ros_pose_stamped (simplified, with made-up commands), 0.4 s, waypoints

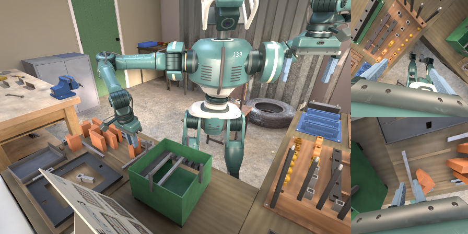R 372 -352 112, -12 7 -99, -50 -87 0, 21. L 339 241 395, 0 0 -100, 0 -100 0, 110. Base. Camera 972 -78 574, -87 -14 -48, -14 99 -2
right_pose: {position: {x: 0.3724, y: -0.3522, z: 0.1122}, orientation: {x: -0.964, y: 0.256, z: 0.066, w: 0.017}}
right_gripper: {position: 0.0214}
left_pose: {position: {x: 0.3395, y: 0.2411, z: 0.3952}, orientation: {x: 1.000, y: 0.000, z: 0.000, w: 0.000}}
left_gripper: {position: 0.1100}
base: {forward: 0.0000, left: 0.0000, turn_left: 0.000}

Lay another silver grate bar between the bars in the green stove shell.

right_pose: {position: {x: 0.3719, y: -0.3521, z: 0.0336}, orientation: {x: -0.964, y: 0.256, z: 0.066, w: 0.017}}
left_pose: {position: {x: 0.3396, y: 0.2412, z: 0.3950}, orientation: {x: 1.000, y: 0.000, z: 0.000, w: 0.000}}
base: {forward: -0.0002, left: -0.0002, turn_left: 0.000}
